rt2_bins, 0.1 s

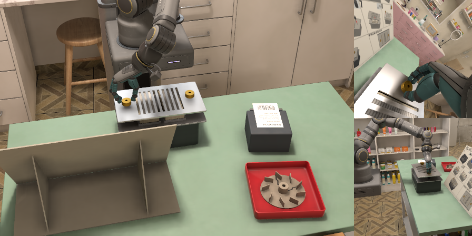R 475 -93 927, 0 0 -100, -26 -96 0, 25, tips 9 20 105, 20 57 105, 6 58 106. Base. Camera 1567 -180 1748, -75 16 -64, 22 98 0

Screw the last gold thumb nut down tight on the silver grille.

0 127 128 139 128 128 135 141 129 122 128 128 133 128 128 132 128 128 128 128
